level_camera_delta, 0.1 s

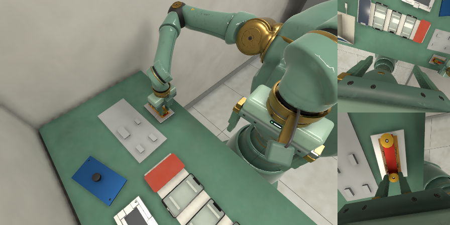R -48 604 432, 0 100 0, 72 0 70, 26. L 166 331 145, 0 100 0, -69 0 72, 110. Base. Camera 657, -4 82 57, 100 5 0

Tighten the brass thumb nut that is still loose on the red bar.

R500500500500500500489 L500500500 B500500500
